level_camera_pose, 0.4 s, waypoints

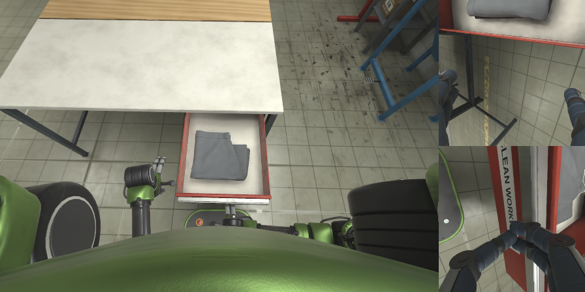R 46 916 92, 2 77 64, 2 -64 77, 0, tips 0 -3 144, 12 6 146, -12 6 146. L -250 823 229, 0 82 57, -2 57 -82, 126, tips 0 75 145, 12 -74 147, -12 -74 146. Base. Head 0 66. Camera 1655, 0 91 41, 100 0 0
R511729273502577564502436577000t500500500i500500500m500500500 L437706307500582557498557418126t500500500i500500500m500500500 B500500500 E500500

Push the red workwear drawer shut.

R512729279502578562502438578000i500499500m500499500 L437706307502583556498556417126 E501500
